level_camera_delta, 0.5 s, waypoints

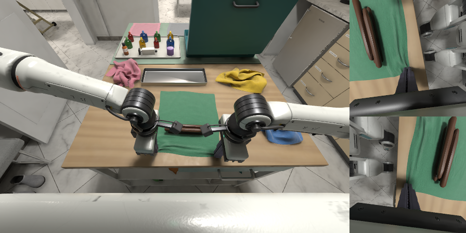R 161 477 164, 0 100 0, 6 0 100, 2. L -77 477 182, 0 100 1, -7 1 -100, 2. Base. Head 0 55. Camera 1310, 0 82 57, 100 0 0

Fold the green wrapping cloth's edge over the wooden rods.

R503492503498500500503 L502491502497500500498 B500500500
